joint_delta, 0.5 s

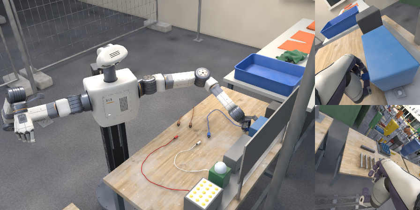R joints -54 79 108 120 99 -105 20, 315 -462 352, 0 0 -100, 100 0 0, 20, tips 17 22 106, 17 71 108, 6 44 75, -10 40 66, -22 39 59. L joints 93 81 -113 76 -123 81 -52, 428 730 33, 17 11 -98, 52 -86 -1, 4, tips 12 -33 106, 18 -59 108, 6 -45 63, -10 -43 56, -22 -42 51. Torso joints 673. Base. Camera 1457 -328 1221, -75 33 -57, 42 91 -3

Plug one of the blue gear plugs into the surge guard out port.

R497506497499497503504500t500500500i500500500m500500500r500500500l500500500 L486453503435529499507496t508477484i507529479m500500500r500501500l501501500 B500500500
